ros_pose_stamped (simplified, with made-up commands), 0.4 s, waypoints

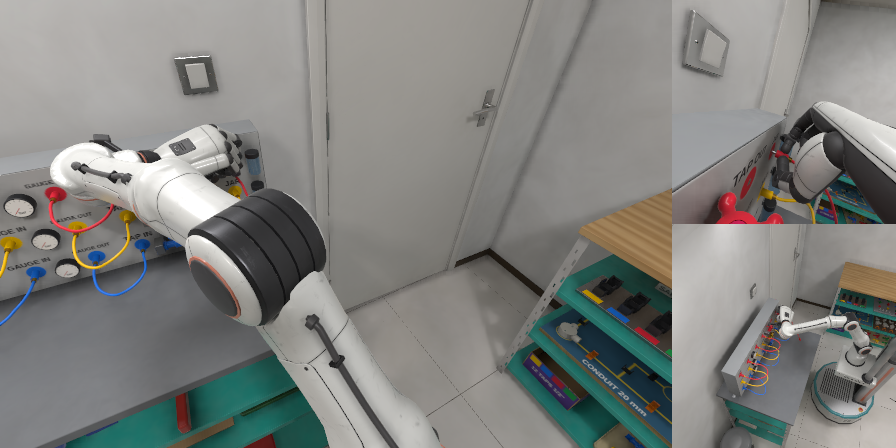R 746 84 229, 48 -47 -74, 6 -82 57, 0, tips 25 52 154, 26 78 157, 9 64 89, -14 61 79, -31 60 72. Base. Head -23 38. Camera 20 123 594, 72 -31 -62, -40 -92 0
pose: {position: {x: 0.7460, y: 0.0839, z: 0.2288}, orientation: {x: 0.926, y: 0.102, z: 0.230, w: 0.281}}
gripper: {position: 0.0000}
thumb: {thumb_x: 0.0247, thumb_y: 0.0516, thumb_z: 0.1544}
index: {index_x: 0.0264, index_y: 0.0781, index_z: 0.1566}
middle: {middle_x: 0.0094, middle_y: 0.0637, middle_z: 0.0889}
ring: {ring_x: -0.0145, ring_y: 0.0610, ring_z: 0.0790}
little: {little_x: -0.0312, little_y: 0.0597, little_z: 0.0721}
base: {forward: 0.0000, left: 0.0000, turn_left: 0.000}
head: {pan: -0.409, tilt: 0.672}

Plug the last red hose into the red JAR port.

pose: {position: {x: 0.7484, y: 0.0790, z: 0.2269}, orientation: {x: 0.926, y: 0.103, z: 0.229, w: 0.282}}
thumb: {thumb_x: 0.0307, thumb_y: 0.0775, thumb_z: 0.1394}
index: {index_x: 0.0312, index_y: 0.0541, index_z: 0.1407}
middle: {middle_x: 0.0093, middle_y: 0.0637, middle_z: 0.0888}
ring: {ring_x: -0.0143, ring_y: 0.0619, ring_z: 0.0790}
little: {little_x: -0.0305, little_y: 0.0597, little_z: 0.0722}
base: {forward: 0.0001, left: -0.0001, turn_left: 0.000}
